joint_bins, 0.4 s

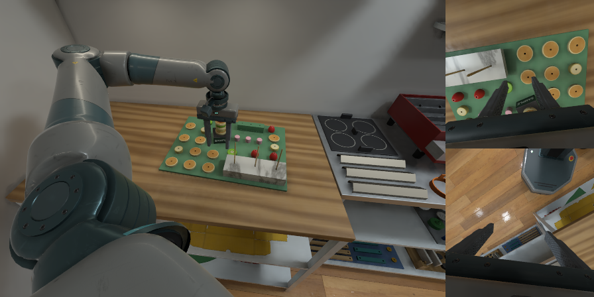R joints 84 47 -57 126 -76 115 -99, 463 -241 239, 0 0 -100, 0 100 0, 128. L joints 106 79 -111 119 -90 83 -105, 462 463 85, 0 0 -100, -57 82 0, 59. Torso joints 669. Base. Head 47 44. Camera 110 61 578, 49 53 -70, 73 -68 0

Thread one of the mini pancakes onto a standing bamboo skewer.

128 128 128 128 128 128 128 255 123 133 127 126 124 124 121 117 128 128 128 128 128 128
